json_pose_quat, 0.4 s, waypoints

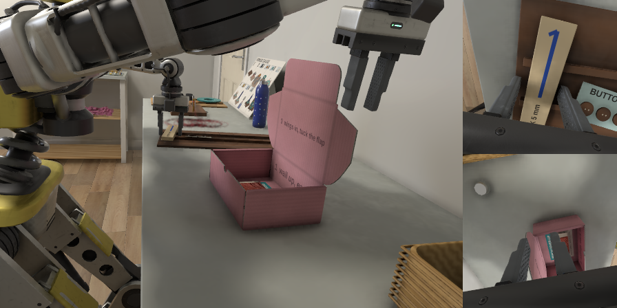R 496 -267 1036, -3 14 -99, -99 -13 1, 30. L 244 418 806, 0 0 -100, 99 -15 0, 52. Base. Camera 215 -724 1098, 20 93 -30, 98 -18 8
{"right": {"position": [0.496, -0.267, 1.036], "rotation": [0.045, -0.750, 0.658, 0.056], "gripper": 0.030}, "left": {"position": [0.244, 0.418, 0.806], "rotation": [0.001, -0.759, -0.651, 0.000], "gripper": 0.052}, "base": [0.000, 0.000, 0.000]}

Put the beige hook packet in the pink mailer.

{"right": {"position": [0.496, -0.266, 1.035], "rotation": [0.045, -0.753, 0.654, 0.055]}, "left": {"position": [0.245, 0.418, 0.804], "rotation": [0.001, -0.755, -0.656, -0.001], "gripper": 0.031}}
